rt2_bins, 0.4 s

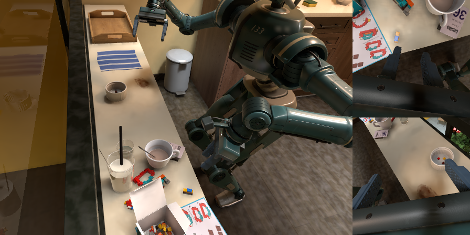R 444 -207 231, 34 75 -56, 91 -41 -1, 110. L 403 386 132, 34 -17 -93, -45 -89 0, 35. Camera 665 751 666, -29 -69 -67, -95 29 10

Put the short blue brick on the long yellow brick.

1 128 128 128 128 128 128 0 128 128 128 128 128 128 174
